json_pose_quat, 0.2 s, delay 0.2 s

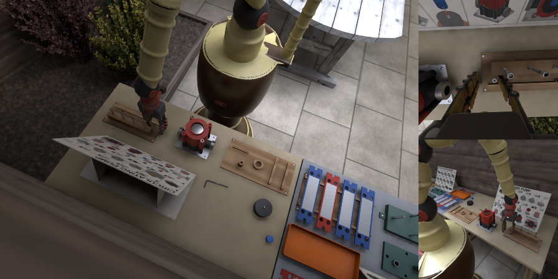R 442 -206 829, 0 0 -100, 0 -100 0, 50. Base. Camera 827 124 1756, -41 -9 -91, -39 92 8
{"arm": {"position": [0.442, -0.206, 0.829], "rotation": [0.000, -1.000, -0.002, 0.000], "gripper": 0.050}, "base": [0.000, 0.000, 0.000]}

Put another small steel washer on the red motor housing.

{"arm": {"position": [0.441, -0.202, 0.827], "rotation": [0.001, -1.000, 0.002, 0.000]}}
